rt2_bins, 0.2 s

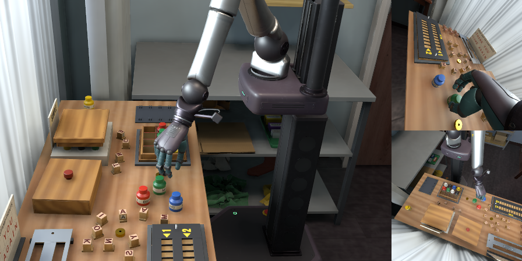R 404 372 891, 0 0 -100, 66 75 0, 32, tips 15 24 125, 24 70 125, 6 71 125, -10 40 66, -21 39 59. Base. Camera 465 1538 1693, -9 -86 -50, -100 8 5

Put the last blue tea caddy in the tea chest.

0 124 154 125 127 128 139 170 128 128 128 128 128 128 128 128 128 128 128 128 128 128 128 128 128 128
